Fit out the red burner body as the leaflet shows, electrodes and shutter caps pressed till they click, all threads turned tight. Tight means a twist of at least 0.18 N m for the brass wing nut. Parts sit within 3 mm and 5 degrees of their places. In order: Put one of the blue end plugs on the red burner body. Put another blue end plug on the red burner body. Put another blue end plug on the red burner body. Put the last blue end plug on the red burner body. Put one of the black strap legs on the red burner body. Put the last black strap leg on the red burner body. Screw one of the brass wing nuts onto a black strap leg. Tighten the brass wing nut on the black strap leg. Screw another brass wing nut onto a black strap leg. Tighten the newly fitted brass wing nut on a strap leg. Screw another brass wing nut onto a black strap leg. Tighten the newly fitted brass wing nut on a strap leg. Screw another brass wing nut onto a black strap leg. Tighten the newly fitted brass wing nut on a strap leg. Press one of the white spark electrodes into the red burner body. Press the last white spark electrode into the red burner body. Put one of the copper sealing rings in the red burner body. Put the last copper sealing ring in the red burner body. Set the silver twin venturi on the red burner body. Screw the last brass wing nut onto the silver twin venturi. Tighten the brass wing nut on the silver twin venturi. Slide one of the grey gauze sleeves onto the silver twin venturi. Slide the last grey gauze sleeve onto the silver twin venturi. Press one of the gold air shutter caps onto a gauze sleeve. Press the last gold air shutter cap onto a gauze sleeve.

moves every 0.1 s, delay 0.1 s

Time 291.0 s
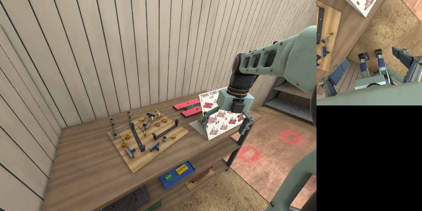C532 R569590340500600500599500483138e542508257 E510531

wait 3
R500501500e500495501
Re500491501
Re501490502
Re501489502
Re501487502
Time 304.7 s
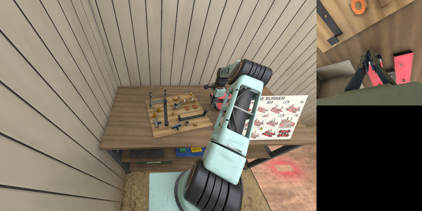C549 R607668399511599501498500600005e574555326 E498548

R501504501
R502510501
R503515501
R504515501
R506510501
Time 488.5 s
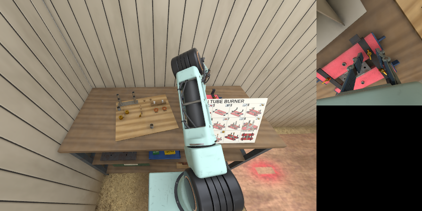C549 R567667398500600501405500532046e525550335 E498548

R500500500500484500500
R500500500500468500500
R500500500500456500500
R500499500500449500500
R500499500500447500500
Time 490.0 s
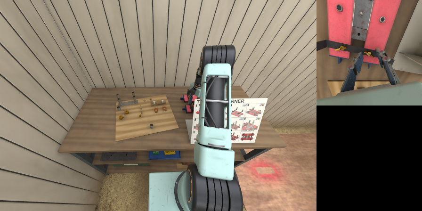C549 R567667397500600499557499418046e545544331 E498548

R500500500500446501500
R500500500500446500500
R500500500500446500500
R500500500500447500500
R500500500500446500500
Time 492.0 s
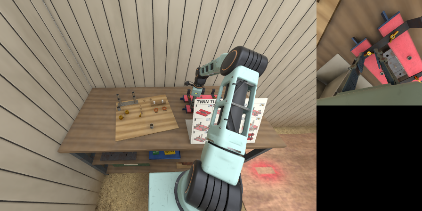C549 R567667398501600500541500591035e563545326 E498548

R500500500500552500500
R500500500500555500500
R500500500500556500500
R500500500500555500500
R500500500500554500500
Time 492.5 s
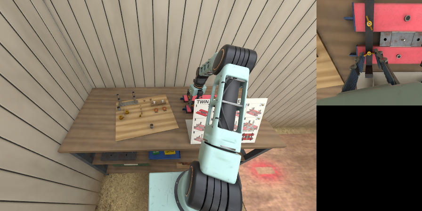C549 R567667397500600500600500508035e554544329 E498548

R500500500500555500500
R500500500500555500500
R500500500500555500500
R500500500500555500500
R501500500500555500500
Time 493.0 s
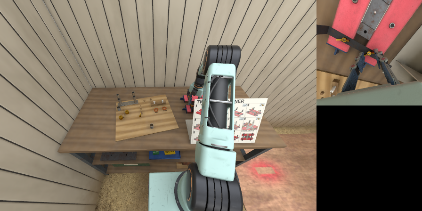C549 R567667398499600500564500423035e547544331 E498548

R501500499500555500500
R501500499500555500500
R501500499500555499500
R501500499500555499500
R501500499499555499500
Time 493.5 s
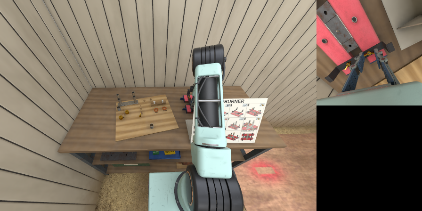C549 R567667398499600501465500406035e538545333 E498548

R501500499499555500500
R500500499499555500500
R500500499499556500500
R500500499499554500500
R500500498499548500500
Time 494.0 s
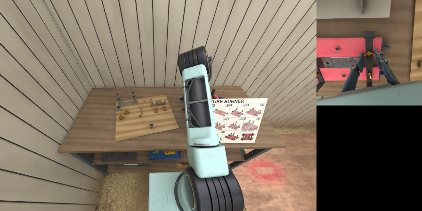C549 R567667398500600501400500494035e527549335 E498548

R500500499499540500500
R500500499499523500500
R500500499500507500500
hold
hold
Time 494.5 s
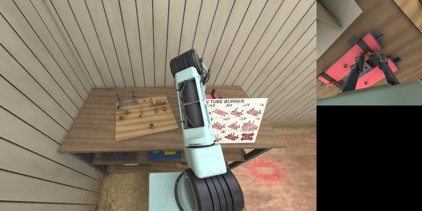C549 R567667398500600501409500541035e524551335 E498548

R500500499500500500511
hold
hold
hold
R500500500500497500500
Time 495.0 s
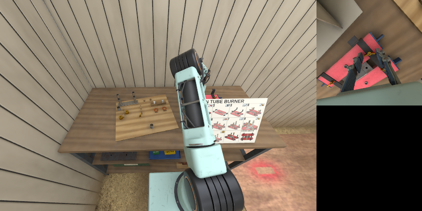C549 R567667397500600501409500541046e524551336 E498548

R500500500500484500500
R500500500500468500500
R500500500500456500500
R500500500500450500500
R500500500500447500500
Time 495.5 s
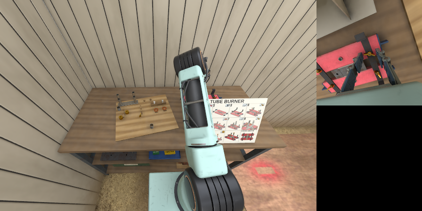C549 R567667397500600501400500499046e527549335 E498548

R500500500500446500500
R500500500500445500500
R500500500500447500500
R500500500500446500500
R500500500500446500500
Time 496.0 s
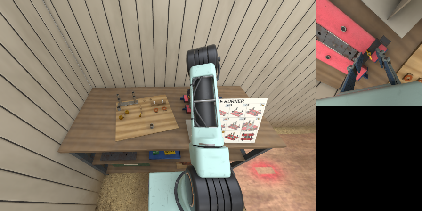C549 R567667397500600500459500409046e537545333 E498548

R500499500500446500500
R500500500500447500500
R500500500500447500500
R500500500499447500500
R500500500499446500500
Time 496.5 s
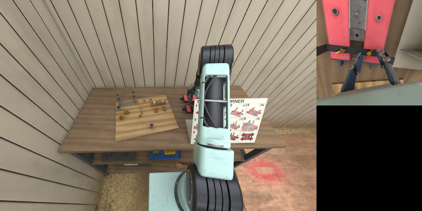C549 R567667397500600500548500412046e544544331 E498548

R500500500500445501500
R500500500500446501500
R500500500500446500500
R500500500500446500500
R500500500500446500500
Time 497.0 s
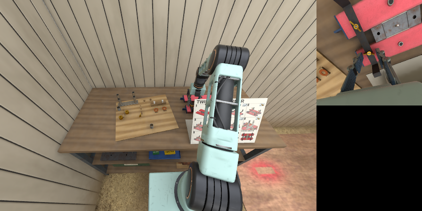C549 R566667397500600499600500507046e555544329 E498548

R500500500500446500500
R500501500500447500500
R500501500500453500500
R500500500499463500500
R500500500499479500500
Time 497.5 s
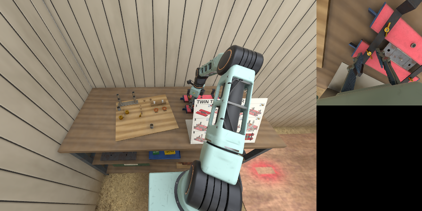C549 R567667398501600500552500586046e562545327 E498548

R500500500500493500460
R500500500501499500460
R500499500500500500460
R500500500500500500464
hold
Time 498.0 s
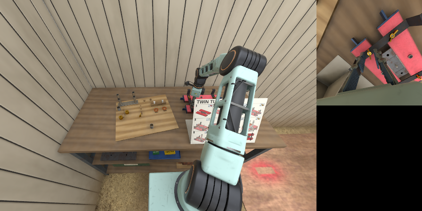C549 R567667398501600500540500592023e563545327 E498548

hold
hold
hold
R500499500500503500500
R500500500500518500500
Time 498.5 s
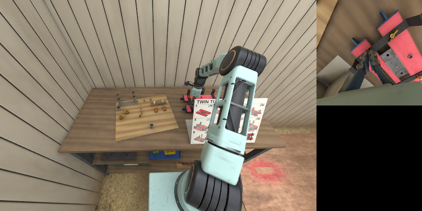C549 R567667398501600500541500591003e563545327 E498548

R500500500500534500500e494499502
R500500500500546500500
R500500500500555500500
R500500500500557500500
R500500500500557500500
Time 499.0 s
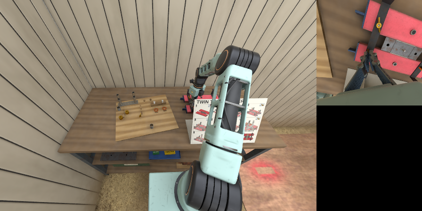C549 R567668398500600499593500536003e556544329 E498548

R500500499500558500500
R500500499500558499500
R500500499500557499500
R500500499500558500500
R500500499500557500500
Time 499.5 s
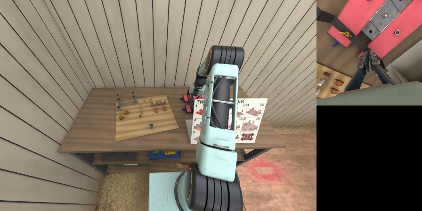C549 R567668397499600499574500433003e547544331 E498548

R500500499500557499500
R500500499499558499500
R500500499499557499500
R500500499500557499500
R500500499500559499500
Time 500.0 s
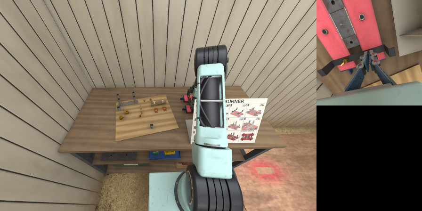C549 R567668398499600500474500404003e537545333 E498548

R500500499499557500500
R500500499499556500500
R500500499500550499500
R500500499500542499500
R500500499499525500500
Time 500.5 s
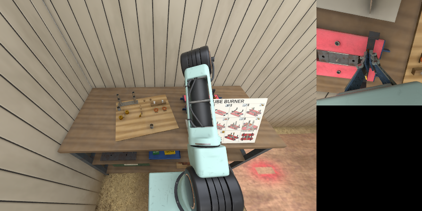C549 R567668398500600501404500471003e529548334 E498548

hold
hold
hold
R500500499500508500500
R500500499500513500500
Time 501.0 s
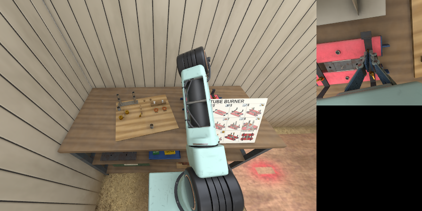C549 R567668398500600501401500484003e529549335 E498548

R500500499499510500500
hold
hold
R500500500500502500510
R500501500500501500508
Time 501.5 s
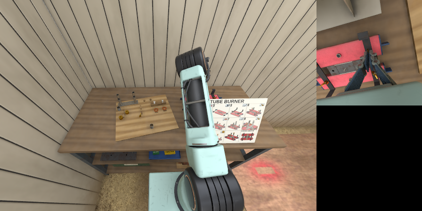C549 R567668398500600501400500496003e528549335 E498548

hold
hold
hold
hold
hold
R500496500
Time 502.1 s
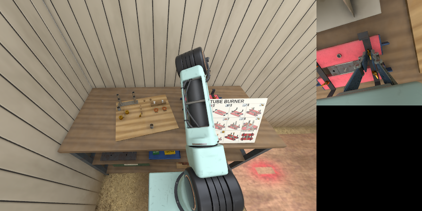C549 R567668398500600501400500497014e528549335 E498548

R499490500
R495481501500498500500
R489477502500495499512
R474481503500488499500
R459490504499481500500
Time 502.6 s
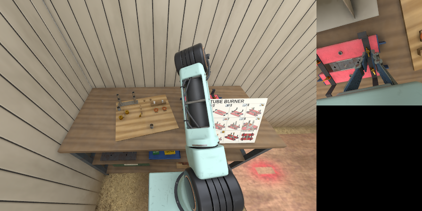C549 R564661398500600501400500493015e526545333 E498548

R448495506499476500500
R445498507500474500500
R444498507500474500500
R443498506500474500500
R444498506500474501500
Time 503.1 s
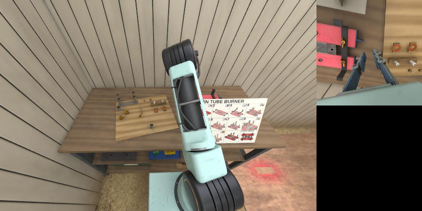C549 R534657401500600501415500447026e512542328 E498548

R445498506500474501500
R445498506500474500500
R444498507500474500500
R448499506500476500500
R454499505500478501500
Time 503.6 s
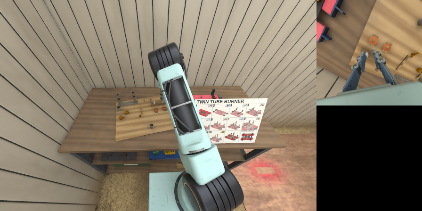C549 R504656405500600500451500413026e503545327 E498548

R467499504500484501500
R480499502500491500500
R491500501500496500500
R497500500500499501500
hold
